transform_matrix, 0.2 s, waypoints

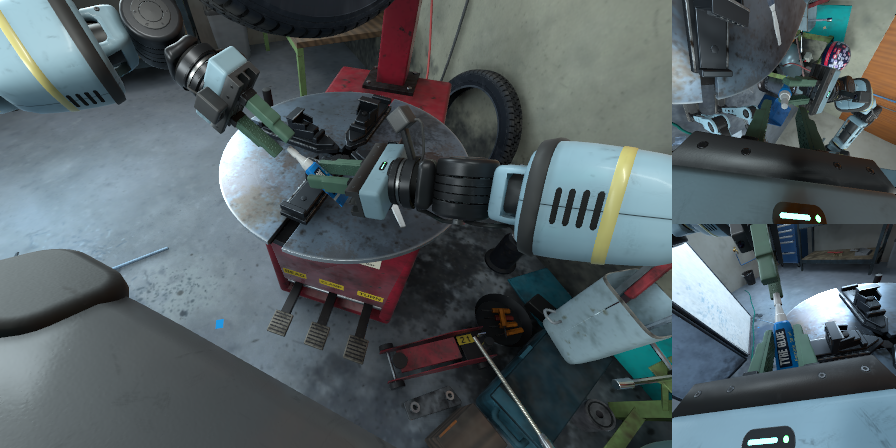R 517 201 869, 1 96 -28, 100 -1 1, 27. L 514 271 910, 1 -81 -59, 0 -59 81, 35. Camera 217 32 1184, 55 26 -79, 43 -90 0
right matrix: -0.006 1.000 0.011 0.517 0.284 -0.009 0.959 0.201 0.959 0.009 -0.284 0.869; gripper: 0.027
left matrix: 1.000 -0.002 0.007 0.514 0.004 -0.588 -0.809 0.271 0.005 0.809 -0.588 0.910; gripper: 0.035

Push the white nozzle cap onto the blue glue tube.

right matrix: 0.032 0.997 0.072 0.526 0.345 -0.079 0.935 0.193 0.938 -0.005 -0.347 0.855; gripper: 0.022
left matrix: 1.000 -0.002 0.008 0.471 0.005 -0.588 -0.809 0.323 0.006 0.809 -0.588 0.927; gripper: 0.045
